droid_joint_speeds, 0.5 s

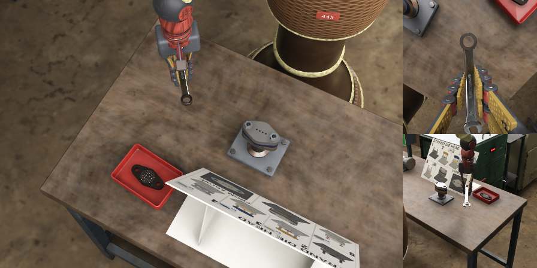R joints 40 22 38 90 1 30 121, 449 -344 166, 0 1 -100, 31 -95 -1, 17. Torso joints 371. Camera 1139 -167 1356, -41 -8 -91, -15 99 -2

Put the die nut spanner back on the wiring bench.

[0.33, 0.24, -0.04, -0.23, -0.02, 0.04, 0.15, 1.00, 0.000]
